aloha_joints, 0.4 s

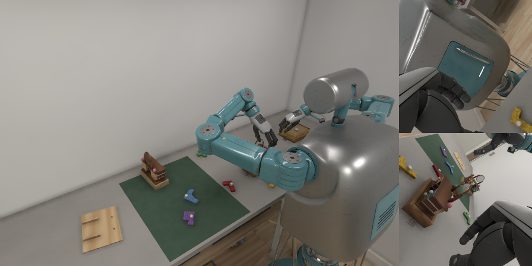R joints 89 82 -81 129 101 -38 -43, 448 -223 150, 36 12 -93, 21 96 21, 10, tips 15 29 125, 15 65 126, 7 43 74. L joints 100 23 -75 99 135 -97 -102, 354 37 222, -7 -30 -95, 100 -1 -7, 50, tips 15 -14 124, 21 -79 125, 4 -79 125. Torso joints 236. Base. Camera -262 833 844, 70 -50 -51, -58 -82 1
[1.745, 0.404, -1.313, 1.720, 2.363, -1.689, -1.776, 0.52, 0.015, -0.014, 0.124, 0.021, -0.079, 0.125, 0.004, -0.079, 0.125, 1.545, 1.424, -1.414, 2.245, 1.770, -0.663, -0.746, 0.10, 0.015, 0.029, 0.125, 0.015, 0.065, 0.126, 0.007, 0.043, 0.074, 0.236, 0.000, 0.000, 0.000]

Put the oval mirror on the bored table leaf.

done
